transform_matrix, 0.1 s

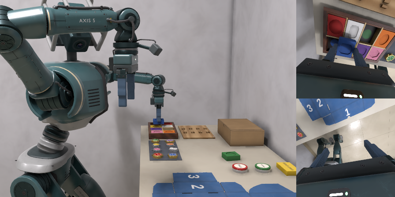R 306 -326 1113, 0 0 -100, 0 -100 0, 110. L 323 486 872, 0 0 -100, 15 -99 0, 50. Base. Camera 463 -1136 1246, -12 98 -16, 99 12 -1
right matrix: 1.000 0.001 0.001 0.306 0.001 -1.000 0.000 -0.326 0.001 0.000 -1.000 1.113; gripper: 0.110
left matrix: 0.989 0.145 -0.001 0.323 0.145 -0.989 0.002 0.486 -0.001 -0.002 -1.000 0.872; gripper: 0.050
base: 0.000 0.000 0.000

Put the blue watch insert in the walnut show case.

right matrix: 1.000 0.001 0.001 0.306 0.001 -1.000 -0.001 -0.326 0.001 0.001 -1.000 1.114
left matrix: 0.990 0.140 0.000 0.306 0.140 -0.990 0.003 0.518 0.000 -0.003 -1.000 0.870; gripper: 0.044
